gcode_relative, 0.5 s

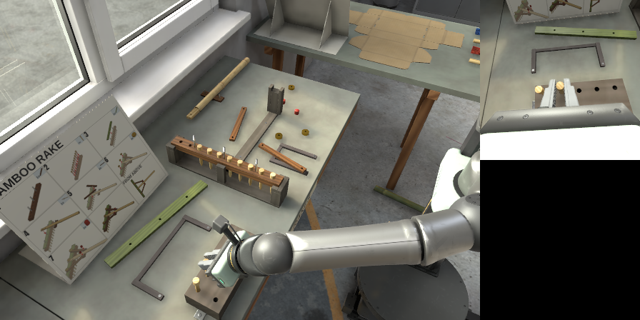R 598 -542 112, 0 -69 -72, -100 0 0, 14. Camera 932 -272 878, -61 -34 -72, -48 88 0

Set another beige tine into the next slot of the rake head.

G91 G1 X-52.0 Y-47.8 Z50.6 A0.0 B0.0 C0.0 S0.0
